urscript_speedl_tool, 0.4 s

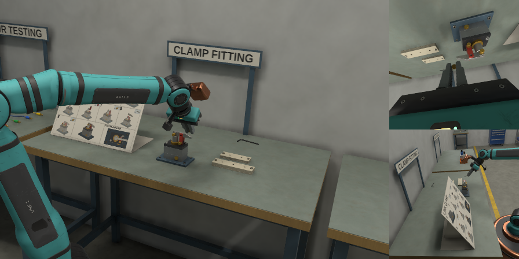R 8 466 1305, 25 79 57, -92 0 40, 10. Camera 1482, 2 34 94, 100 -5 0

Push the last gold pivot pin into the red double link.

speedl(in_tool([0.051, 0.090, 0.013, 0.03, -0.57, 0.02]), a=5)
rq_move(255)
